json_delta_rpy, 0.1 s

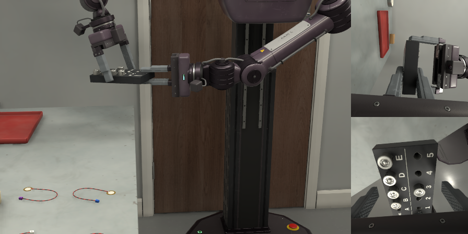R 325 -465 167, 15 30 -94, -87 50 2, 110. L 348 -397 160, -17 -98 -3, -1 -3 100, 21. Camera 1786 -433 533, -94 8 -32, 8 100 -1

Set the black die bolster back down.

{"right": {"rotation": {"roll": -0.1, "pitch": -0.1, "yaw": -0.3}}, "left": {"grip": 0.00}}
